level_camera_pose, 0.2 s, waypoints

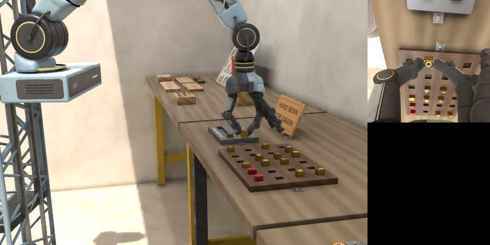R 177 338 1319, 0 100 0, 98 0 19, 15, tips 0 -21 175, 30 105 172, 0 18 178, -30 105 171. Camera 402, -1 23 97, 100 3 0
R544585580500600500598500519015t500500500i500500500m500500500r500500500

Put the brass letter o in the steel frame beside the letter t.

R541584593499600500598501519001t500507498i500496502m500490497r500495503
